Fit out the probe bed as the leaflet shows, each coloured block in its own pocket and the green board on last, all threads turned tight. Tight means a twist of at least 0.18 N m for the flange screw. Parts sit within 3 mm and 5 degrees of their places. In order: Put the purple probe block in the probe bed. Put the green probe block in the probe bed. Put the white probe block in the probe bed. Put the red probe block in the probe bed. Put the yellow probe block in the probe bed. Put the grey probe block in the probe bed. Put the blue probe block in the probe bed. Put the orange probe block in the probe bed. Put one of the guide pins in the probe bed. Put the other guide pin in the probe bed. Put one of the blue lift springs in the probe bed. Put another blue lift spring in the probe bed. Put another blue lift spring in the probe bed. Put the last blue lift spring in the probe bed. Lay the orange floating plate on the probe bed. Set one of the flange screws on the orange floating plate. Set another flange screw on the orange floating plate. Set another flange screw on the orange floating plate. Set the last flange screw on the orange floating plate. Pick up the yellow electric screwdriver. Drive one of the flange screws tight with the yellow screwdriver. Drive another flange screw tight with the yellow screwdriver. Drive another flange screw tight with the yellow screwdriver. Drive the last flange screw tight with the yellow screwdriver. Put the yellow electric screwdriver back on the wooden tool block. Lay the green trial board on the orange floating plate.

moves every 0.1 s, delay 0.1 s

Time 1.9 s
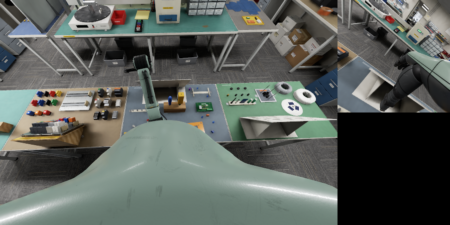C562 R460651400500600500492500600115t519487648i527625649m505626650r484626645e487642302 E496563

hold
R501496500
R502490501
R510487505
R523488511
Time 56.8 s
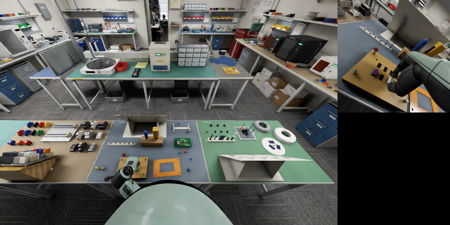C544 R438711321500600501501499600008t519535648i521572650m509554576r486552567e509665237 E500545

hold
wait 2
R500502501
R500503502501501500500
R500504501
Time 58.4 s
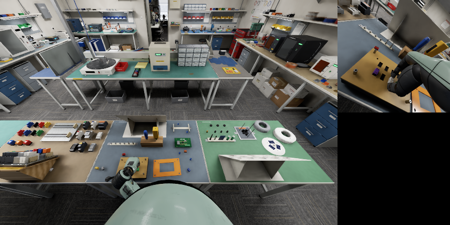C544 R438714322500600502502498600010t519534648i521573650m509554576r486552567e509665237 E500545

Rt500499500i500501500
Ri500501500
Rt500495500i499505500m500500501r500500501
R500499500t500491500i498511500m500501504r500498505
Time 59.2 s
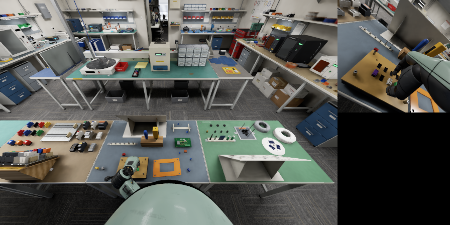C544 R438709322501600502496498600026t519524649i519588650m508552585r486550576e509665237 E500545

R493486509500486500500t500501500m500502504r500498504
R491490511500484500500m500500503
R489492513500483501500
R488494514500482501500m500500501r500500501
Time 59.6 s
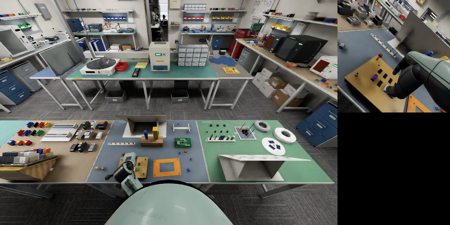C544 R434705327500600502474498597026t519525648i520588650m508552589r486548579e506665238 E500545

R488496513500482500500
R488497513500483500500
R488498514500483500500
R488498514500483500500
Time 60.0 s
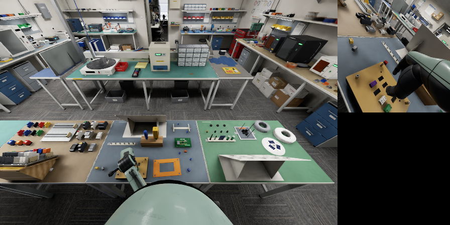C544 R428704334500600502446499584026t519525648i519588650m508552589r486548580e501665244 E500545

R489499514499483501500
R489499514499483501500
R488499514500483500500
R488500513500483500500
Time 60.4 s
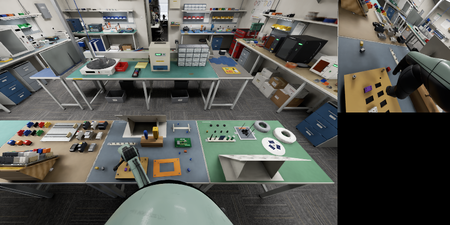C544 R422703340500600501425499567026t519525648i519588650m508552589r486548580e496664252 E500545

R488501513500483500500
R488501514500483500500
R488501514500483501500
R488502514500483501500
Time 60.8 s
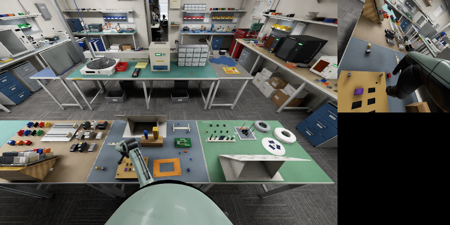C544 R417704345500600501412500547026t519525648i519588650m508552589r486548580e491662262 E500545

R489503514500483500500
R489504513500483500500
R489505513500483500500
R489507513500483500500
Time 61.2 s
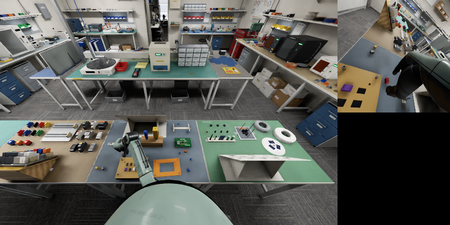C544 R411706352500600500402500518026t519525648i519588650m508552589r486548580e485658274 E500545

R490509511500483500500
R491511510500484500500
R493514508500484500500
R495515506500483500500
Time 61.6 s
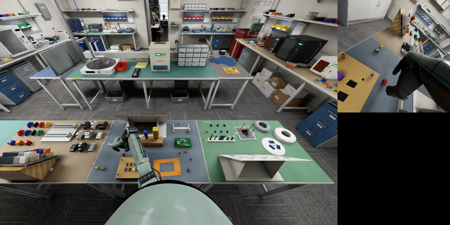C544 R408711355500600500400500495026t519525648i519588650m508552589r486548580e479651286 E500545

R497514504500486500500
R499512502500490500500
R500508500500495500500
R500503500
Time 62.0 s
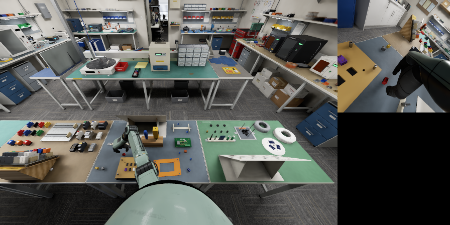C544 R407717356500600500402500479026t519525648i519588650m508552589r486548580e476647293 E500545

hold
R500500500
hold
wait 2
R500503496t500503500i500496500
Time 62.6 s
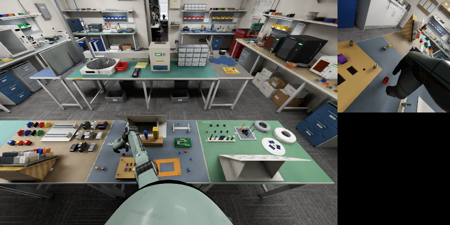C544 R407717356500600500402500479026t519525648i519588650m508552589r486548580e476647293 E500545

R500506493t500506500i500493500
R501509493t500509500i501490500
R501511495t500511500i501489500
R500510497t500509500i501494500
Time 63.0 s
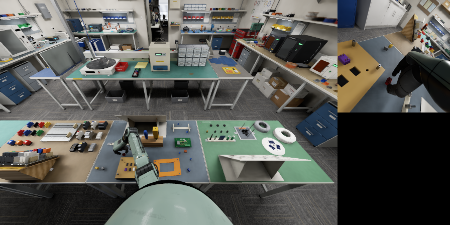C544 R407721354500600500402500480013t519534648i520578650m508552589r486548580e476648291 E500545

R499507499t500503500i501495500
R500504500500500501500t500498500i500499500
Rt500501499i500495499m500500499r500500499
Rt501507498i501492498m500500496r500500497
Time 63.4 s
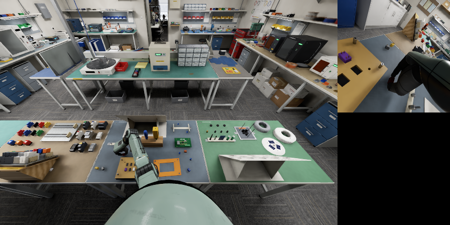C544 R407723353500600500402500480009t519535648i521575650m508552589r486548580e476648291 E500545

Rt501509498i502490497r500500496
Rm500500496
R501499500t501509498i501491497m500500496r500500497
R501495500500502500500t501510498m500500496r500500497
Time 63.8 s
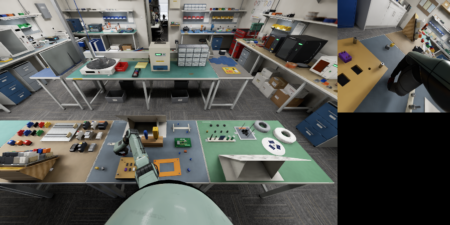C544 R407723353500600500402500480007t519536648i521573650m508553583r486548575e477648291 E500545

R501490500500504500500m500500496r500500497
R501485499500510500500m500500496r500501497
R501482498500516500500m500500496r500501497
R502482496500518500500
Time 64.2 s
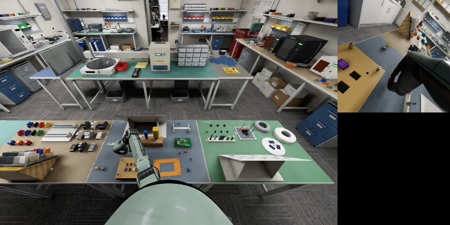C544 R408717353500600500400500495007t519537648i521573650m508553579r486549571e479652285 E500545

R503483495500518500500m500501497r500501497
R504484493500518500500
R505485492500518500500
R507486490500518500500r500502498
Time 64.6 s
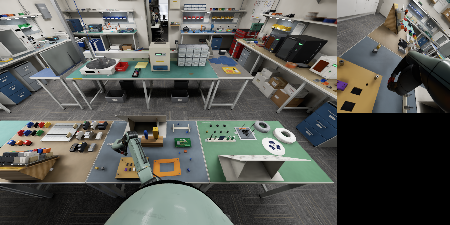C544 R410709350499600500403499523007t519537648i521573650m508554576r486550569e484658274 E500545

R508488488500518500500
R509491487500518500500
R510493487500518500500
R510494486500517500500
